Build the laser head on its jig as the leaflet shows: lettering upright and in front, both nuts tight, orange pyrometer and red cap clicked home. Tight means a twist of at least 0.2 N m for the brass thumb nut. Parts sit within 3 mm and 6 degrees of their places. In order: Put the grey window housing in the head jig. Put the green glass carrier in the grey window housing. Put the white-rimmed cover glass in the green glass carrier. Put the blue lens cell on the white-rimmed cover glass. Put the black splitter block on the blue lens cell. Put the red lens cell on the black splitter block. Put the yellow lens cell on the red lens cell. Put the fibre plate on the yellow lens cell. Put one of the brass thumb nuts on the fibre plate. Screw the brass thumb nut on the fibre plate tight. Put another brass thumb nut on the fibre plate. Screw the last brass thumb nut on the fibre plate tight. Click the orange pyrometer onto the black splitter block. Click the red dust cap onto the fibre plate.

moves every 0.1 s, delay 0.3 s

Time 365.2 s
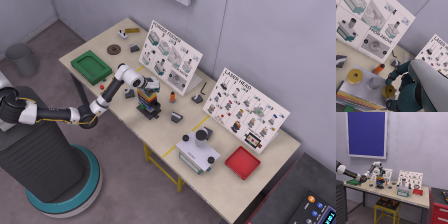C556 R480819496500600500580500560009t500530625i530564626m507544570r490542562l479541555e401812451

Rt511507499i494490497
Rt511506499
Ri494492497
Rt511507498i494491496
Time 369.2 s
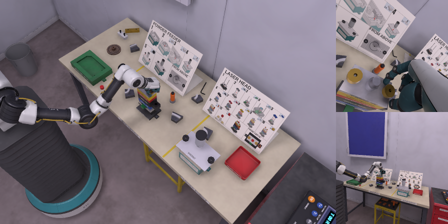C556 R481819496500600500580500560004t499534625i531562626m507544570r490542562l479541555e401812451

Rt510506499
Rt511506499
Rt512506498i494491496
Rt513507498i493491496
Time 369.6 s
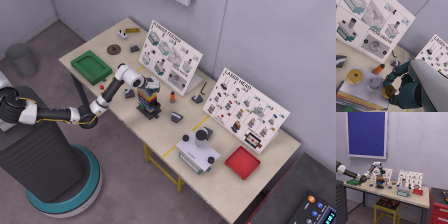C556 R480819496500600500580500560001t502537624i528560626m507544570r490542562l479541555e401812451

Rt514508497i492491496
Rt514509497i493490496
Rt514510497i494489496
Rt514511497
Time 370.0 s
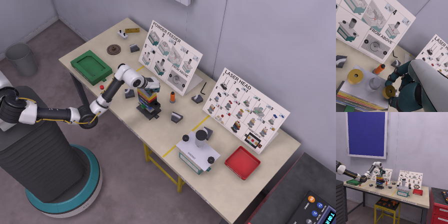C556 R480819496500600500580500560004t504534624i524562626m507544570r490542562l479541555e401812451

Rt510510498i499490497
Rt508502499i499497499
Rt508495500i498504500
Rt508494500i498505500
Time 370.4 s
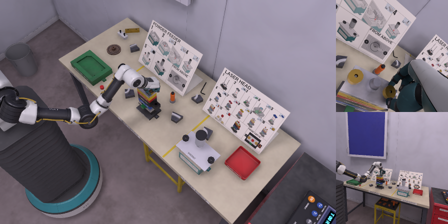C556 R481819496500600500580500560008t508531624i516564625m507544570r490542562l479541555e401812451

Rt504496501
Rt500498501i500502500
Ri501501500
Rt499500500i501500500
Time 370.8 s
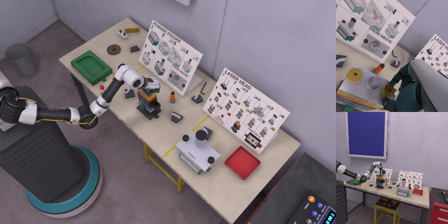C556 R481819495500600500580500560016t517526624i514569625m507544570r490542562l479541555e401812451

Ri500499500m500500501
Rt499499500m499499504r500500502l500499503
Rl500498503
R498498500500499500500t499498500i500501500
R498498500500494500500r500499501l500500502
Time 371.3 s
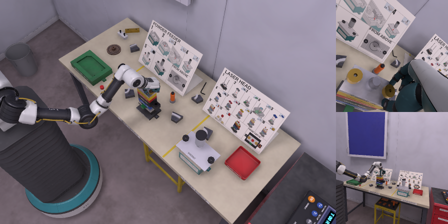C556 R481819496500600500580500560017t516525625i515570626m507544571r490542562l479541556e401812451

R499498500500488500500r500499501
R499498500500485500500
R499498500501483500500r500499501
R499498500501483500500r500499501
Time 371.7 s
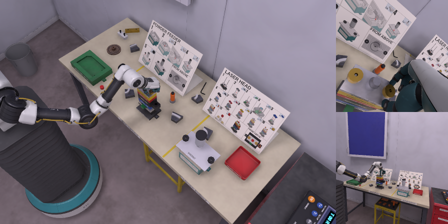C556 R480819496500600500577500564019t515523625i515571626m506543574r490541564l478539559e402812450

R499497500500483499500
R498498501500483499500
R498498501500483500500
R498498501500485500500
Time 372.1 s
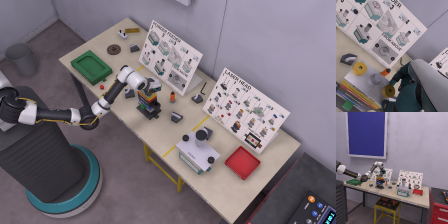C556 R481819496499600500562500578019t515523625i515571626m506543574r490540565l478539560e404809448

R498498500500486500500
R498498500501488500500
R499497500501491500500
R499498500500495500500
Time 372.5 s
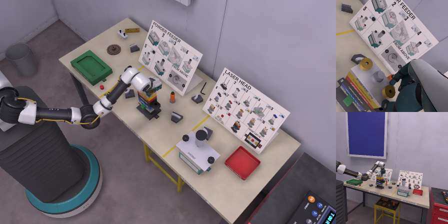C556 R481819496500600500540500591019t515523625i515571626m506543574r490540566l478539560e407805448

hold
hold
hold
Rt500507500i500494500
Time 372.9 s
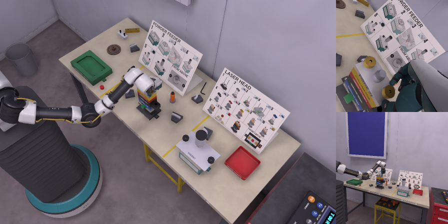C556 R481819496500600501530499595019t515523625i515571626m506543574r490540566l478539560e408802448

hold
Ri500494500
Rt500501500i500494500
R498498500t501507498i501493498
Rt501517495i502484495m500500498r500501498l501500498
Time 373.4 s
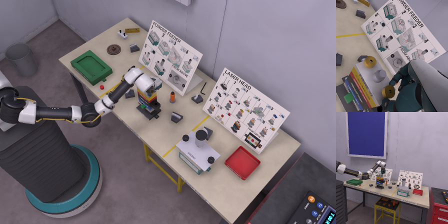C556 R481819496500600500530500595013t515527625i515567626m506543574r490540566l478539560e408802448

Rt503526491i504477491m500500497r500500497
Rt503527490i504475490l501500497
Rt503527490m500500497r500500497
Rm500500497r500500497l501500498
Ri505475490m500500497l500500498
